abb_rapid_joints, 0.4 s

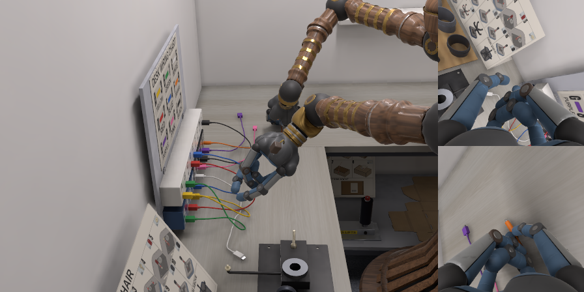R joints 49 98 -122 116 59 -92 -32, 626 -434 20, 17 -64 -75, -20 72 -67, 0, tips 0 27 137, 10 7 175, 0 -26 94, -9 7 175. L joints 71 108 -98 136 45 -79 -75, 673 411 244, 67 38 -63, 55 31 77, 0, tips 0 -27 137, 17 0 179, 0 26 93, -17 0 179. Torso joints 188. Base. Camera 508 1443 962, 17 -86 -49, -98 -17 -6
T_ROB_R: MoveAbsJ [48.9,98.4,-122.1,116.1,58.5,-92.3,-31.9], vmax, fine, tool0;
T_ROB_R: g_MoveTo 0.0;
T_ROB_R: Set_thumb [0.0,26.9,136.6];
T_ROB_R: Set_index [9.9,6.6,175.1];
T_ROB_R: Set_middle [0.0,-25.9,93.5];
T_ROB_R: Set_ring [-8.5,6.6,174.9];
T_ROB_L: MoveAbsJ [71.3,108.3,-98.0,135.6,45.4,-79.3,-74.6], vmax, fine, tool0;
T_ROB_L: g_MoveTo 0.0;
T_ROB_L: Set_thumb [0.0,-26.9,136.6];
T_ROB_L: Set_index [17.2,-0.3,178.9];
T_ROB_L: Set_middle [0.0,25.9,93.4];
T_ROB_L: Set_ring [-17.3,-0.2,178.9];
Set_torso [187.6];
Set_base [0.0,0.0,0.0];

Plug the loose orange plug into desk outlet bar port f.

T_ROB_R: MoveAbsJ [47.3,99.8,-119.9,119.1,60.2,-95.3,-30.8], vmax, fine, tool0;
T_ROB_R: Set_thumb [0.0,34.6,120.7];
T_ROB_R: Set_index [-9.1,9.5,161.6];
T_ROB_R: Set_middle [0.0,-25.0,110.1];
T_ROB_R: Set_ring [10.0,9.5,161.4];
T_ROB_L: MoveAbsJ [71.2,108.2,-98.2,135.7,45.1,-79.4,-74.4], vmax, fine, tool0;
T_ROB_L: Set_thumb [0.0,-33.9,121.7];
T_ROB_L: Set_index [17.8,-0.7,178.4];
T_ROB_L: Set_middle [0.0,24.5,108.6];
T_ROB_L: Set_ring [-17.2,-0.2,178.9];
Set_torso [190.3];
Set_base [0.1,0.0,0.0];
